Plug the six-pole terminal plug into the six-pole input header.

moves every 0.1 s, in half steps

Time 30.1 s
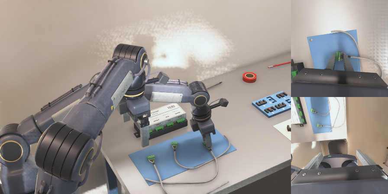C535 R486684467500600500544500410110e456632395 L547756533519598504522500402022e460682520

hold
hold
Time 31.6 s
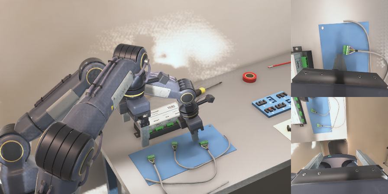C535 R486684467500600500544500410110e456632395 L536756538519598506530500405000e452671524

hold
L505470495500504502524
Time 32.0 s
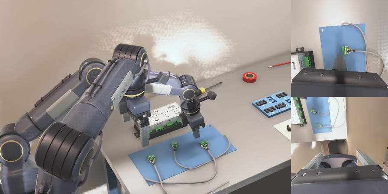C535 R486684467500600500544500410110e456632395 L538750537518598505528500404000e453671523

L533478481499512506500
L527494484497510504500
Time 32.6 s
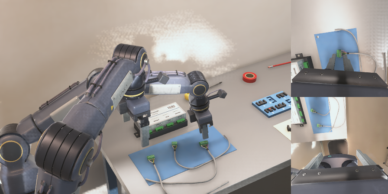C535 R486684467500600500544500410110e456632395 L544748534515599503522500403024e458678520

L498510498500496500500
L499522496500490500500
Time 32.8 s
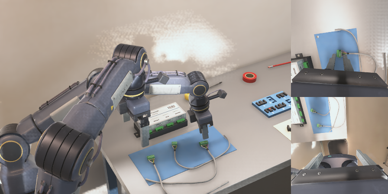C535 R486684467500600500544500410110e456632395 L544748534515599503523500403024e458678520

L501534496500488500500
L500536498500490500500
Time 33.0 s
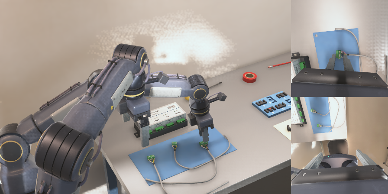C535 R486684467500600500544500410110e456632395 L544752534514599504528500404024e459679520

L498530500
L496520499
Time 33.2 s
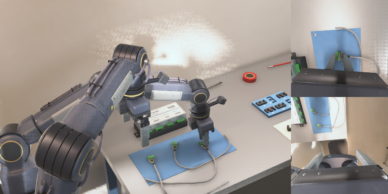C535 R486684467500600500544500410110e456632395 L544756534514599504530500405024e460681520

hold
L498502498
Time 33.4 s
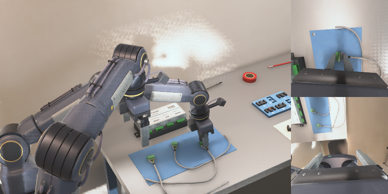C535 R486684467500600500544500410110e456632395 L544757534514599504530500405024e460681520

hold
L498498500500500500476
L498498500
hold
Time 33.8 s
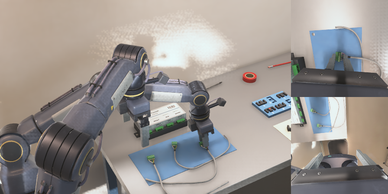C535 R486684467500600500544500410110e456632395 L544757534514599504530500405024e460681520

hold
hold
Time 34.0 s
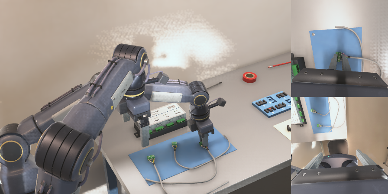C535 R486684467500600500544500410110e456632395 L544757534514599504530500405010e460681520

hold
hold
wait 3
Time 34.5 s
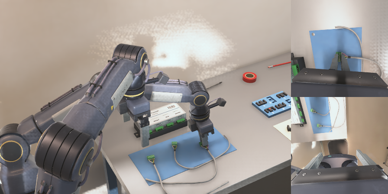C535 R486684467500600500544500410110e456632395 L544757534514599504530500405009e460681520

L494488501
L489478504
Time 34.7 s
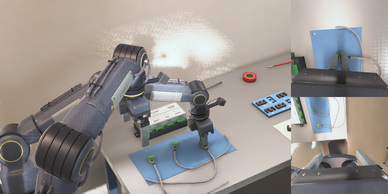C535 R486684467500600500544500410110e456632395 L544756534514599504530500405009e460681520

L473478514
L460488520
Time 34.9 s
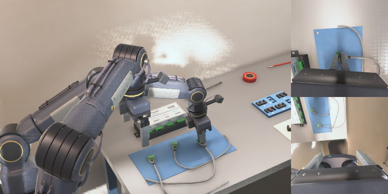C535 R486684467500600500544500410110e456632395 L541754536514599504530500405009e458678521

L463504518500498500500
L478514511
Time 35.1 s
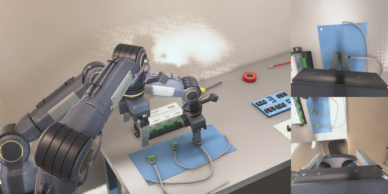C535 R486684467500600500544500410110e456632395 L537755537514599504530500405009e455674523

L489516504
L496508501
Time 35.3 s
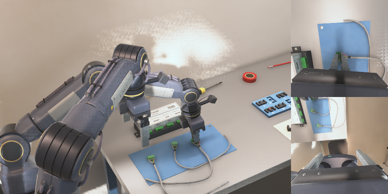C535 R486684467500600500544500410110e456632395 L537757538514599504531500405009e455674524

L498502500
L498500500
hold
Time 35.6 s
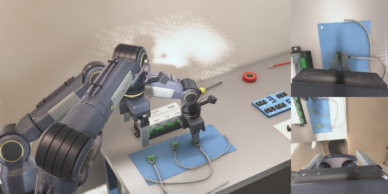C535 R486684467500600500544500410110e456632395 L537757538514599505531500405009e455674524

hold
L498498498500500500515
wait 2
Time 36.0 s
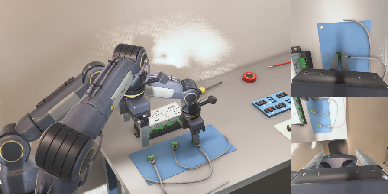C535 R486684467500600500544500410110e456632395 L537757538514599505531500405009e455674524

hold
hold
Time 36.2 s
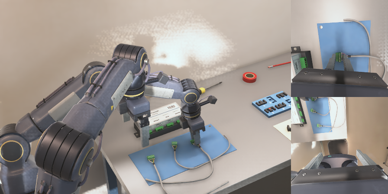C535 R486684467500600500544500410110e456632395 L537757538514599505531500405024e455674524

hold
L498496500
L498486500500498500500
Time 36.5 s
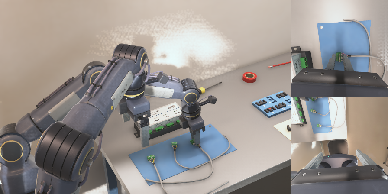C535 R486684467500600500544500410110e456632395 L537757538514599504531500405024e455674524

L498476500500494500524
L498474500498482500500
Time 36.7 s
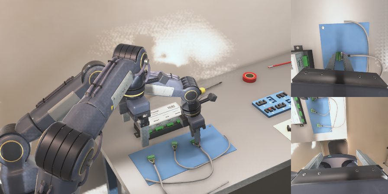C535 R486684467500600500544500410110e456632395 L537754538514599505534500406024e454673523

L498480498498468502500
L498486498496460501500
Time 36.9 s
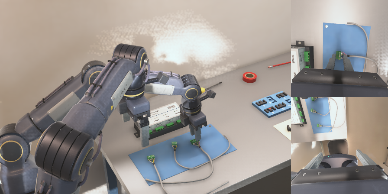C535 R486684467500600500544500410110e456632395 L537752538513599505546499411031e454673522

L498488498496460501500
L498488500496460501500
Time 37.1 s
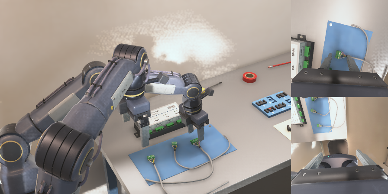C535 R486684467500600500544500410110e456632395 L537751538511599505558498419048e455673521

L498490498497460504500
L498490498497460504500
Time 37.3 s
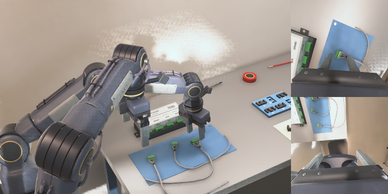C535 R486684467500600500544500410110e456632395 L537750538509599506570498429048e456673520

L499492496496460501500
L498492498496460501500
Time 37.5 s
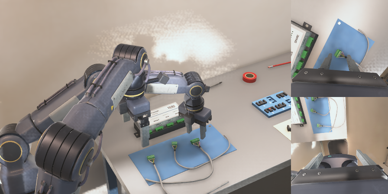C535 R486684467500600500544500410110e456632395 L537749537508600506580497440048e457674519

L498494498496460501500
L498496498498462502500
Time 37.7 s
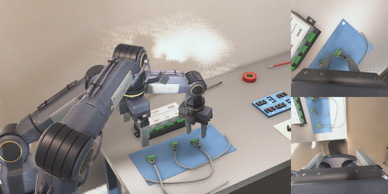C535 R486684467500600500544500410110e456632395 L537749537506600505587497452048e458675518

L498496500498460502500
L498496498496460501500
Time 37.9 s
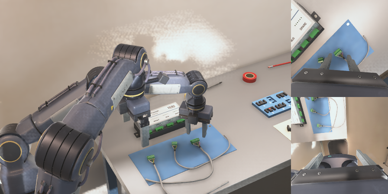C535 R486684467500600500544500410110e456632395 L537749537505600505594497465048e458676517

L498498498496460501500
L498500498496460501500
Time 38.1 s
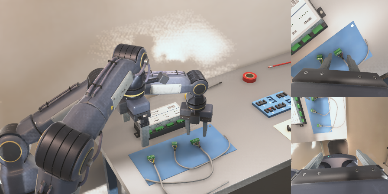C535 R486684467500600500544500410110e456632395 L537749537504600504598497479048e459677517

L497500495496462501500
L496500497496460501500
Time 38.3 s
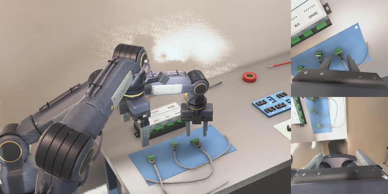C535 R486684467500600500544500410110e456632395 L537749537503600503600498493048e460678517

L498502498496460501500
L498504500498460502500
